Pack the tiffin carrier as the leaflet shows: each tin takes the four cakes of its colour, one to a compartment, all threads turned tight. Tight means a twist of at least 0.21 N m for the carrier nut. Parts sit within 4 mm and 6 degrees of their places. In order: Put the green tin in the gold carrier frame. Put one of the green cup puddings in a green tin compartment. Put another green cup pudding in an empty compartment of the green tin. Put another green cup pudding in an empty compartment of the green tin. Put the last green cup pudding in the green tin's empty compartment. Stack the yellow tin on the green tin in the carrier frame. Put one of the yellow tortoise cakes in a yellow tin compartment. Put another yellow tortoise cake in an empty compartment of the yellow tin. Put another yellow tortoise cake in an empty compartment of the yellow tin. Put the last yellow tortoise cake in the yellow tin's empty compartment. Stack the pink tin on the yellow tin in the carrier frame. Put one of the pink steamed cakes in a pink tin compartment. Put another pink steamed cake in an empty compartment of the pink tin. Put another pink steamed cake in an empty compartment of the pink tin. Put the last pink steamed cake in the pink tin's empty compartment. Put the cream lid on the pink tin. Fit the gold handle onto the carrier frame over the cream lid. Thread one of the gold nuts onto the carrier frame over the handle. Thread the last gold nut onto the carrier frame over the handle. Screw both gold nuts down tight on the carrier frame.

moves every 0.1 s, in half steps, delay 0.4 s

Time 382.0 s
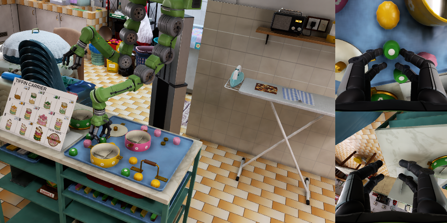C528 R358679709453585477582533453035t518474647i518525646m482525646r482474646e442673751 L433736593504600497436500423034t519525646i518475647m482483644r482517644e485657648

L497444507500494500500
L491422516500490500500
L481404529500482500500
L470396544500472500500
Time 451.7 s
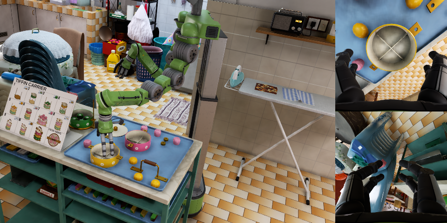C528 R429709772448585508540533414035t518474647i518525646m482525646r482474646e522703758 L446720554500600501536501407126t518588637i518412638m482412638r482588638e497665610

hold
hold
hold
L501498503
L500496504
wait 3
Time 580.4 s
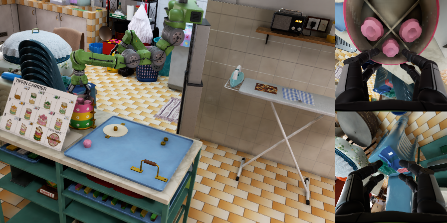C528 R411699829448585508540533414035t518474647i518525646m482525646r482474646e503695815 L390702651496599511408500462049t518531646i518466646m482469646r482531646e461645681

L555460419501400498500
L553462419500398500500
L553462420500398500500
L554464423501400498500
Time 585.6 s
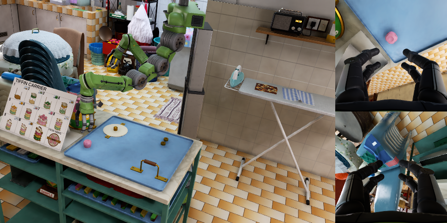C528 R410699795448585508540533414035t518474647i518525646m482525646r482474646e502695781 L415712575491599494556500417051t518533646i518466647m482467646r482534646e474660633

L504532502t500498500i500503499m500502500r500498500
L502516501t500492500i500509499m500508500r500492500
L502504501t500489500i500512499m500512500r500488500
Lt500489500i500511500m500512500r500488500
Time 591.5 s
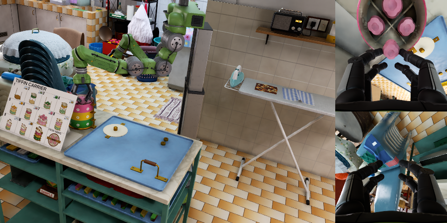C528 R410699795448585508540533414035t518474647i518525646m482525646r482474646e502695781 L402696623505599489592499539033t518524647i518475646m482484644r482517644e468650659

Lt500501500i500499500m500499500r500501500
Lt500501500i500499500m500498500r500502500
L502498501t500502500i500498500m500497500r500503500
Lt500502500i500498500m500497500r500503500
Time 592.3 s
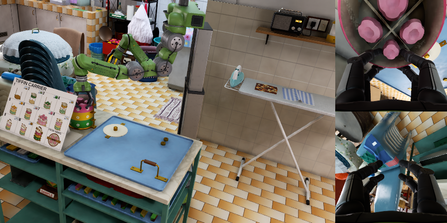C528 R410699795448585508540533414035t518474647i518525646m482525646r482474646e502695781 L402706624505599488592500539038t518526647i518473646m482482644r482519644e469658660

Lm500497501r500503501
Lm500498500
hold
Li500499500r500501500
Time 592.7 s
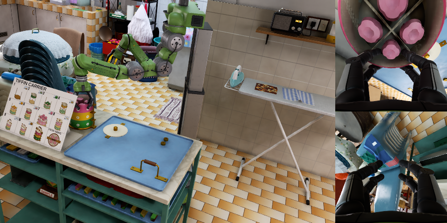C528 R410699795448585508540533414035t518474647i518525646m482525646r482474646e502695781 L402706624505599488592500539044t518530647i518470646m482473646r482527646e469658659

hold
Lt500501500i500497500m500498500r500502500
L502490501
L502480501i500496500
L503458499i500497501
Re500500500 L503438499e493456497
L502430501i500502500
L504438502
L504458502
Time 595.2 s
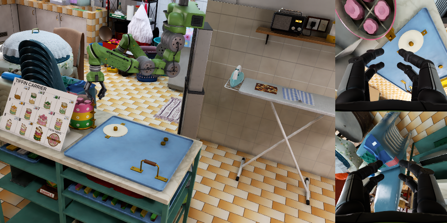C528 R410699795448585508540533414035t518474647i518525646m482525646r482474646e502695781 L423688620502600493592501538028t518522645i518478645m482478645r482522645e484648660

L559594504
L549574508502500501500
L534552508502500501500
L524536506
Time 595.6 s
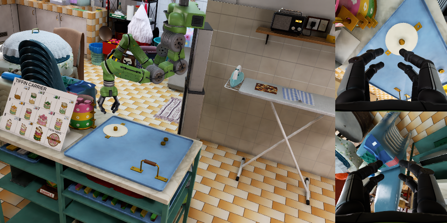C528 R410699795448585508540533414035t518474647i518525646m482525646r482474646e502695781 L441708618501600498592500538034t518525647i518476646m482475646r482525647e499661664

L514520504
L505508502
L504502502
hold
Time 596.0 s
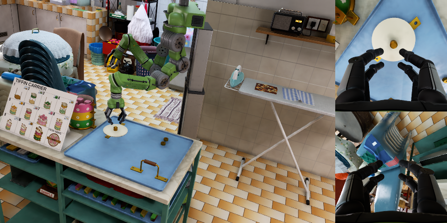C528 R410699795448585508540533414035t518474647i518525646m482525646r482474646e502695781 L450722620501600499592500538034t518525647i518475646m482475646r482525647e507671669

hold
hold
hold
L502508501
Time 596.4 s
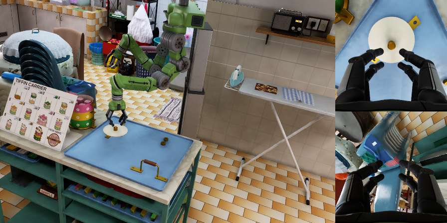C528 R410699795448585508540533414035t518474647i518525646m482525646r482474646e502695781 L451725620501600499592500538034t518525647i518475646m482475646r482525647e509673670

L502520501
L502536501502500501500
L502546501
L502540501
L502526501t500497500i500502500m500502500r500497500
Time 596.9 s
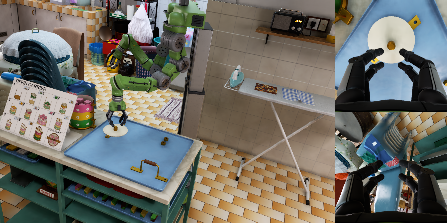C528 R410699795448585508540533414035t518474647i518525646m482525646r482474646e502695781 L451726620501600499592499538034t518525647i518475646m482475646r482525647e509673670

L502514501t500491500i500508500m500508500r500491500
L502508501t500498500i500502500m500502500r500498500
Lt500493498i500510497m500510497r500490497
Lt500496500i500503500m500503500r500496500
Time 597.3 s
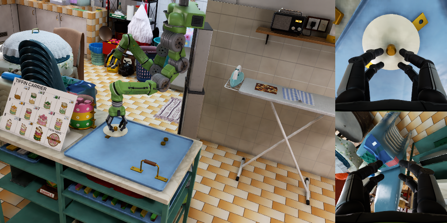C528 R410699795448585508540533414035t518474647i518525646m482525646r482474646e502695781 L451735620501600500592499538034t518525647i518475646m482475646r482525647e509676670

Lt500498501i500503501m500503501r500496501
Lt500501500i500498501m500502502
Lt500495498i500505498m500503499r500496498
Lt500489496i500514495m500512495r500488495
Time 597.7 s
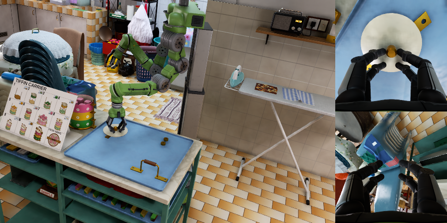C528 R410699795448585508540533414035t518474647i518525646m482525646r482474646e502695781 L451736620501600500592499538021t518519646i518482646m482483645r482517645e509677670

Lt500484494i500522491m500519491r500481491
Lt500484493i500523490m500517492r500483492
L502496501t500483493i500524490r500487494
L500484500t500483493r500488494
L499468497499502502500e497484497
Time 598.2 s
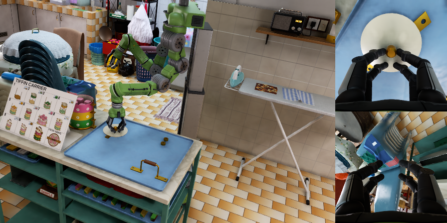C528 R410699795448585508540533414035t518474647i518525646m482525646r482474646e502695781 L451736620501600500592499538020t518517646i518482646m482488645r482511645e509677670

Re504496500 L493442490499506502500e488470488
L485416480500510500500
L473400466500514500500
L463394455500520500500
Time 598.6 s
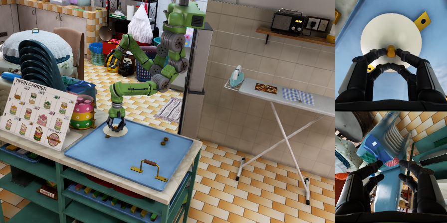C528 R410699795448585508540533414035t518474647i518525646m482525646r482474646e502695781 L451735620501600500592499538018t518517646i518483646m482494643r482505642e509677670

L457392448501522498500
L455392448501524498500
L456390450500524500500
L457390455499524502500
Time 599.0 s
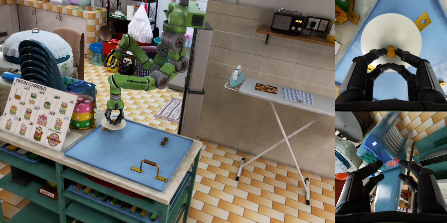C528 R410699795448585508540533414035t518474647i518525646m482525646r482474646e502694781 L447720616500600500595500532018t518516646i518483646m482494643r482505642e505669666

L458388457499524502500
L457388459500524500500
L452390459500528500500
L441400461499534502500
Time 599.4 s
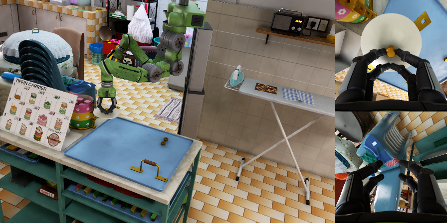C528 R410699795448585508540533414035t518474647i518525646m482525646r482474646e502694781 L438697605501600500599499515018t518516646i518483646m482494643r482505642e493654655

L420428464499550502500e427436452
L399460477499564502500
L394482517498572504500
L400492559498572504500e437488518
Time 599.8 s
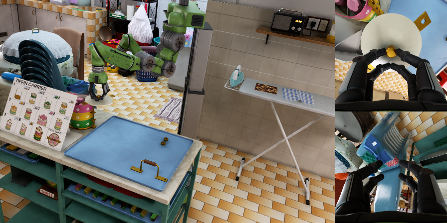C528 R410699795448585508540533414035t518474647i518525646m482525646r482474646e502694781 L428674595501600501600499496018t518516646i518483646m482494643r482505642e482634644

L418496593497566503500
L434496609498558504500
L446502616498552504500
L456516614499546502500
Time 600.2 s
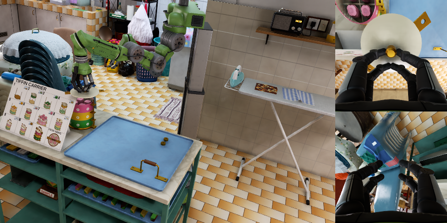C528 R410699794448585508540533414035t518474647i518525646m482525646r482474646e502695781 L408664591502600501589499454018t518516646i518483646m482494643r482505642e466622637

L465544598500536500500
L474568578502528501500
L483578554502518501500
L490568533499510502500
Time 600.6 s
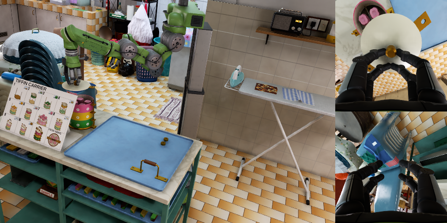C528 R410699795448585508540533414035t518474647i518525646m482525646r482474646e502695781 L392665612501600500561499421018t518516646i518483646m482494643r482505642e458622647

L498548519499506502500
L501532512502504501500
L502516505
L503506503
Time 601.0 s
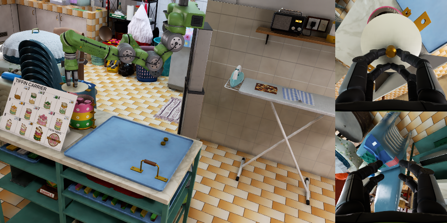C528 R410700795448585508540533414035t518474647i518525646m482525646r482474646e502695781 L385677629501600500542499409018t518516646i518483646m482494643r482505642e456632656

hold
hold
hold
hold
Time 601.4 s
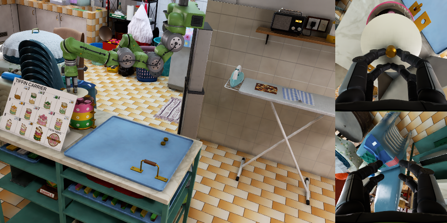C528 R410699795448585508540533414035t518474647i518525646m482525646r482474646e502695781 L385686632501600500539500408018t518516646i518483646m482494643r482505642e456638657

Lt500484494i500525489
hold
L502498501
hold
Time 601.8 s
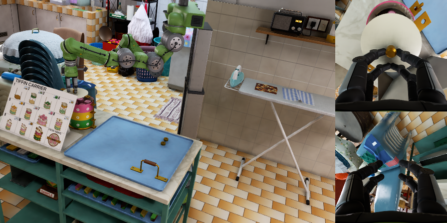C528 R410699795448585508540533414035t518474647i518525646m482525646r482474646e502695781 L384686632501600500539500408018t518516646i518483646m482494643r482505642e456638657

Li500523490m500511495r500489495
L505496502t500485494i500522491m500510496r500490496
L516498507m500509496r500491496
L527502512i500521491
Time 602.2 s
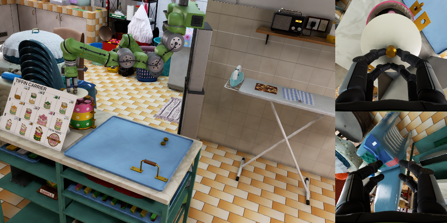C528 R410699795448585508540533414035t518474647i518525646m482525646r482474646e502695781 L384686632501600500539500408018t518517647i518483646m482494643r482505642e456638657

L537510516498502499500t500486495i500520491m500508496r500492496
L537518516t500487495
L525526513i500519492m500507497
L510532507r500493497
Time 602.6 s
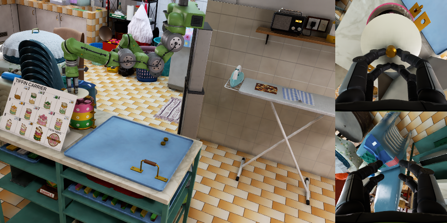C528 R410699795448585508540533414035t518474647i518525646m482525646r482474646e502695781 L386687633500600500539500408018t518517647i518483646m482494643r482505643e457639658

L502534501t500487495
L500532500t500490497i500514495m500505498r500495498
L502518501t500497499i500505498m500502499r500498499
L504504502t500501500i500499500m500499500r500501500
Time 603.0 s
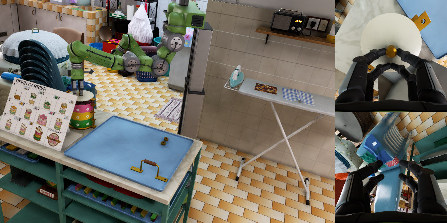C528 R410699795448585508540533414035t518474647i518525646m482525646r482474646e502695781 L392691635500600499538499408018t518517647i518483646m482493643r482505643e463645660

Li500499500m500499500
Lt500502500i500499500m500498500r500502500
Lt500502500i500498500m500498500r500502500
Lt500505500i500495500m500492501r500508501
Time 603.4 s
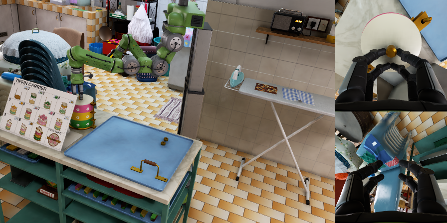C528 R410699795448585508540533414035t518474647i518525646m482525646r482474646e502695781 L391697635501600499538499408020t518518647i518482647m482493643r482506643e463649660

Lt500504499i500494500m500489502r500513502
Li500497500m500489502r500513502
Lm500492502r500509502
Lm500495501r500505501
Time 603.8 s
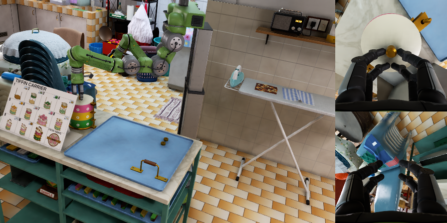C528 R410699795448585508540533414035t518474647i518525646m482525646r482474646e502695781 L392697635501600499538499408025t518521647i518480647m482490644r482508644e463649660

Lr500503501
hold
hold
L504484500
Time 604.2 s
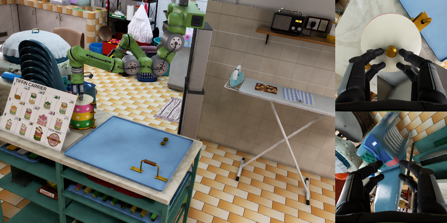C528 R410699795448585508540533414035t518474647i518525646m482525646r482474646e502695781 L392697635501600499538499408032t518524646i518476647m482478646r482522646e463649660

L509468495
L524452480500504500500
L545444463500508500500
L568458440500514500500
L587480422500518500500
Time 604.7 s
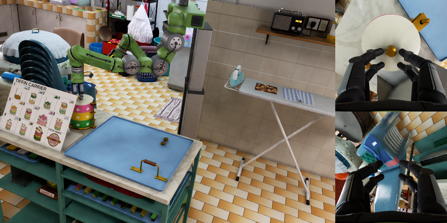C528 R410699795448585508540533414035t518474647i518525646m482525646r482474646e502695781 L392695635501600499538499408032t518524646i518476647m482477646r482523647e463648660

R503498499 L595498413501518498500
L596504411501518498500
L595512413501518498500
L595520413500520500500
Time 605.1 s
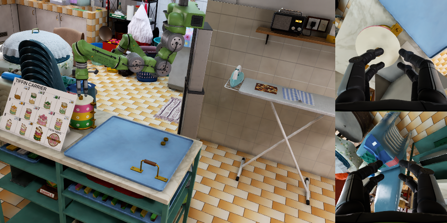C528 R410700795448585508540533414035t518474647i518525646m482525646r482474646e502695781 L402686626500600499531499405032t518524646i518476647m482477646r482523647e469644658

L595524413498520499500
L594524415499518497500e542504475
L594524417499518497500e538502473
L594526417498518499500e534504471
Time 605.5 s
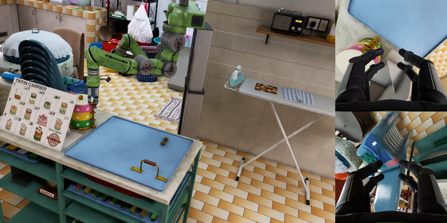C528 R410699794448585508540533414035t518474647i518525646m482525646r482474646e502695781 L422688607500600500518500402032t518524646i518476647m482477646r482523647e481645652

L594526417498518499500e533504469
L594524417498518499500e531502465
L593524419498518499500e529502460
L592524416498518499500e528500456
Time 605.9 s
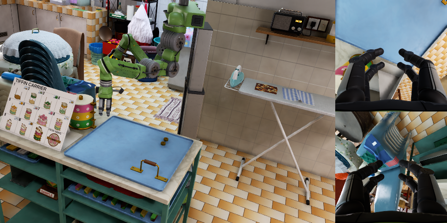C528 R410699795448585508540533414035t518474647i518525646m482525646r482474646e502694781 L442693589500600500504500400032t518524646i518476647m482477646r482523647e490646647

L592524416498518499500
L594524417497518501500e528504447
Re496502500 L594524417497518501500e530506443
Re498498499 L593524419498518499500e529506439
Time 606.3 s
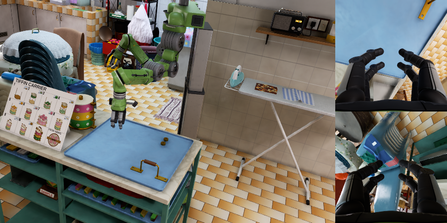C528 R410699794448585508540533414035t518474647i518525646m482525646r482474646e502694781 L462699570500600500490500400032t518524646i518476647m482477646r482523647e497647639

L591520418498518499500e530496437
Re496502500 L588522421497516501500e531492435
Re497500501 L576518433497514501500e527494444
Re500496500 L559512445496512500500e522492455
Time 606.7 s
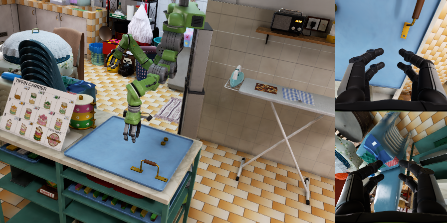C528 R410699794448585508540533414035t518474647i518525646m482525646r482474646e501695781 L481705552500600501477501403032t518524646i518476647m482477646r482524647e503647627

L541508461496508500500e516488468
Re498500499 L528504475496506498500e510490478
L516502489
L507498494
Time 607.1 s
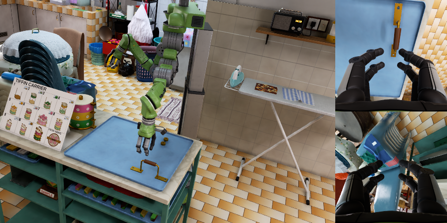C528 R410699794448585508540533414035t518474647i518525646m482525646r482474646e501695782 L499710537499600501465501406032t518524646i518476647m482477646r482524647e510645613

L503498499
hold
hold
hold
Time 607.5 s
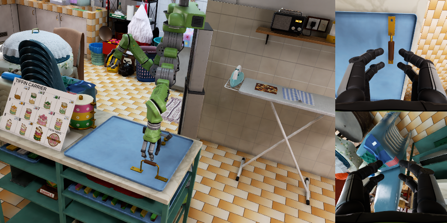C528 R410699794448585508540533414035t518474647i518525646m482525646r482474646e501695782 L504712531500600500462500408032t518524646i518476647m482477646r482524647e513643608

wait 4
L500498504
hold
hold
hold
L503508503
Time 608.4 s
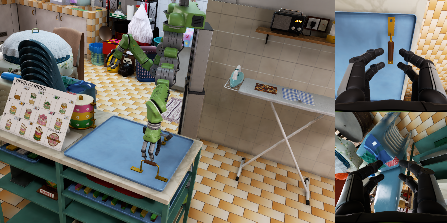C528 R410699794448585508540533414035t518474647i518525646m482525646r482474646e501695782 L504712531500600500462500407032t518524646i518476647m482477646r482524647e513643608

L503520503
L503534503
L502542501499500502500
L501538503
L504526502t500498500i500503500m500502500r500497500
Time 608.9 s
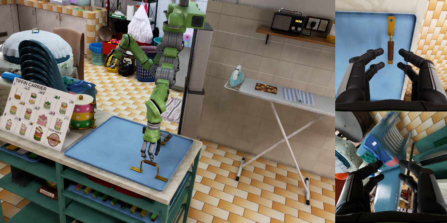C528 R410699794448585508540533414035t518474647i518525646m482525646r482474646e501695782 L504712531500600500462500407032t518524646i518476647m482477646r482524647e512643608

L501514503t500492500i500509500m500507500r500492500
L501506503500500500500t500489500i500512500m500511500r500488500
Lt500497500i500502499m500502500r500498499
Lt500495498i500509497m500508498r500491497
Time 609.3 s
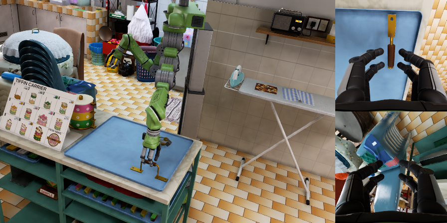C528 R410699794448585508540533414035t518474647i518525646m482525646r482474646e501695782 L504721532500600500462500407032t518524646i518476647m482477646r482524647e513646608

Lt500489495i500518492m500517493r500483492
Lt500483492i500526488m500525488r500474488
hold
hold
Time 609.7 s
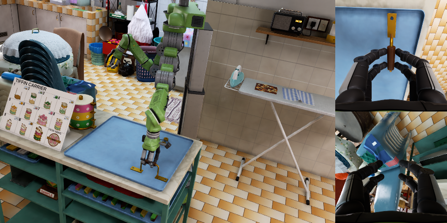C528 R410699794448585508540533414035t518474647i518525646m482525646r482474646e501695782 L504723532500600500462500407016t518516647i518484647m482484647r482516647e513647607

L503496503
L503494503
L500484504
L497468507
L484448521
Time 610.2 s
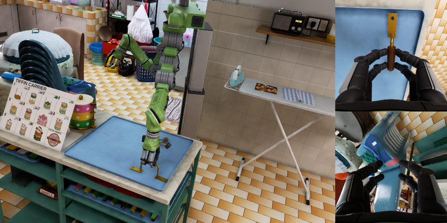C528 R410699794448585508540533414035t518474647i518525646m482525646r482474646e501695782 L504723531500600500462500407012t518514645i518487646m482486645r482514645e513647607

L466432537
L443436560
L423446575
L415456585
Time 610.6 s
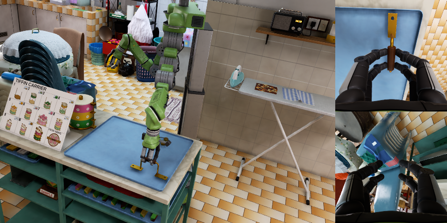C528 R410699794448585508540533414035t518474647i518525646m482525646r482474646e501695782 L503719532500600500462500407012t518514645i518487646m482486645r482514645e512647608

L415458585
L415460585
L415458585
L415458585
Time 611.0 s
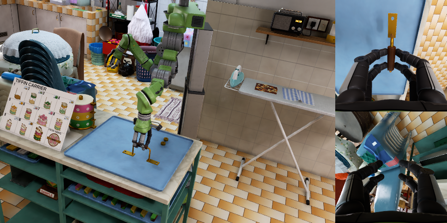C528 R410699795448585508540533414035t518474647i518525646m482525646r482474646e501695782 L490707545500600499462499407012t518514645i518487646m482486645r482514645e508649619

L415458585
L414460587
L414460587
L415458585
